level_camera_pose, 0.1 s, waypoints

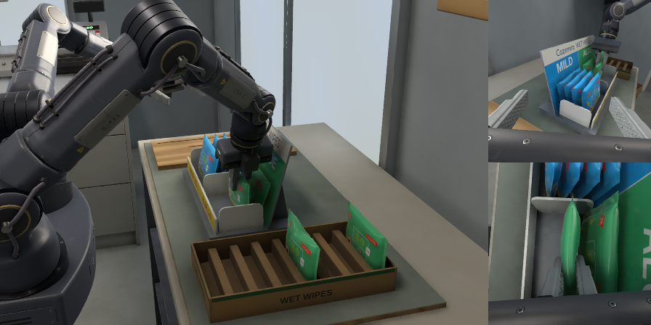R -19 507 1107, -14 93 35, 93 -1 38, 15. L -169 409 1470, 66 19 -72, -74 0 -68, 110. Base. Camera 611, -1 38 92, 100 2 0
R495627527486593535593499538015 L458602618566519428426500432110 B500500500

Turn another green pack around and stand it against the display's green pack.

R495627527486592535593500537023 L458602618566520428426500433110
